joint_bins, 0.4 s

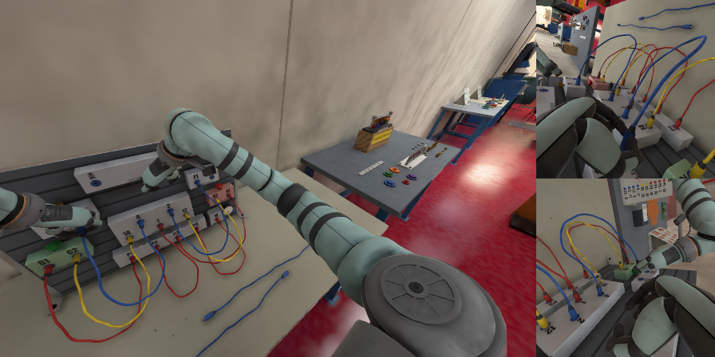R joints 68 33 -25 96 95 -107 -15, 566 -80 338, 57 -14 -81, 0 98 -18, 13, tips 14 22 91, 14 57 92, 6 37 62. L joints 69 41 -39 85 104 -91 -27, 585 111 269, 44 14 -89, 4 98 18, 2, tips 18 -29 90, 15 -48 92, 5 -39 52. Torso joints 291. Base. Head -38 31. Camera 108 -55 637, 64 -52 -57, -61 -79 5

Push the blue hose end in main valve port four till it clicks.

128 128 128 128 128 128 128 40 128 128 128 128 128 128 128 128 128 135 123 127 109 144 119 116 0 128 128 128 128 128 128 128 128 128 128 128 128 128 128 128
